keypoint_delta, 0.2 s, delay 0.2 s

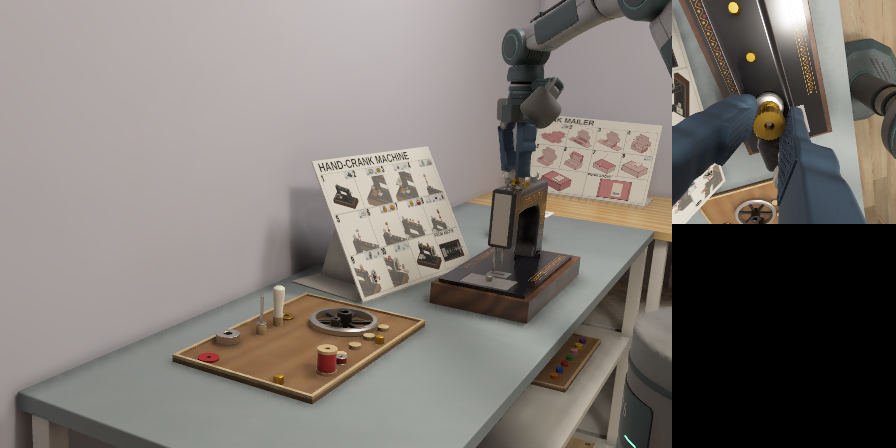R 392 257 1651, 4 100 -9, 47 -10 -88, 23. Base. Camera 521, 1 23 97, 100 -5 0

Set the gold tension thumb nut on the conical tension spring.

R500500499510499500475500499
